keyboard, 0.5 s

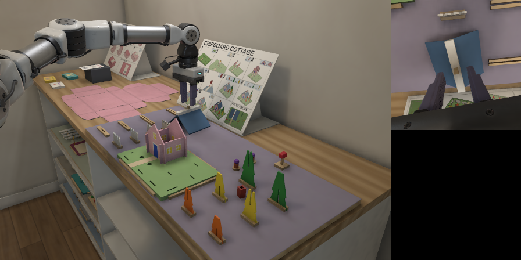R -27 369 1054, 0 100 -1, -68 0 73, 36. Base. Camera 481, 0 42 91, 100 1 0

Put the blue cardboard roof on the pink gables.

> f24
